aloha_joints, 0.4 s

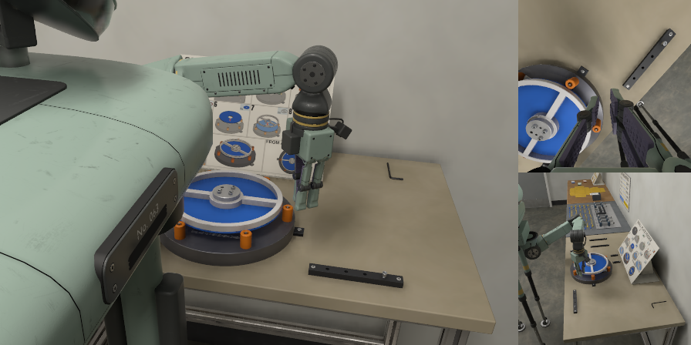R joints -21 110 71 109 64 101 -40, 553 -265 132, 0 1 -100, -82 -58 -1, 18. Torso joints 603. Base. Camera -261 -306 589, 88 14 -45, 17 -98 4
[-0.358, 1.928, 1.232, 1.909, 1.117, 1.757, -0.698, 0.15, 0.603, 0.000, 0.000, 0.000]

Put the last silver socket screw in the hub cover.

[-0.051, 1.894, 1.335, 1.790, 1.201, 1.721, -0.447, 0.18, 0.603, 0.000, 0.000, 0.000]
